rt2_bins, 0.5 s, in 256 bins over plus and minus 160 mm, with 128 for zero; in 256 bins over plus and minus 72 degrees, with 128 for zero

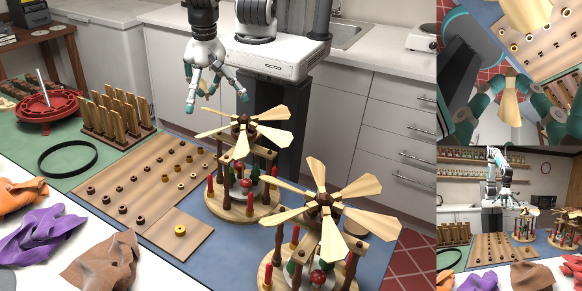R 477 92 1097, -6 -4 -100, -2 -100 5, 153, tips 0 -118 127, 112 -36 129, 8 10 148, -72 99 125, -10 -4 147. Base. Camera 1142 616 1509, -66 -49 -57, -58 81 -2

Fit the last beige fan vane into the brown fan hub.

0 150 210 146 123 129 99 33 128 128 128 128 128 128 128 128 128 128 128 128 128 128 128 128 128 128
